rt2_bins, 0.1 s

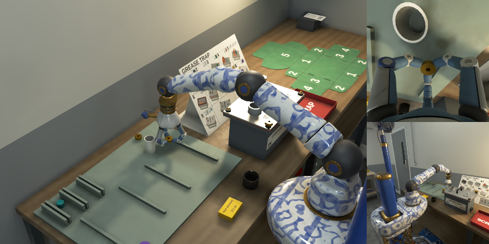R 688 16 47, 1 0 -100, -6 -100 -1, 23, tips 0 -19 131, 17 10 130, -17 9 130. Base. Camera -135 978 1057, 50 -64 -59, -79 -61 -1

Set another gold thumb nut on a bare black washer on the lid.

0 123 123 145 127 128 151 241 128 128 128 128 128 128 128 128 128 128 128 128
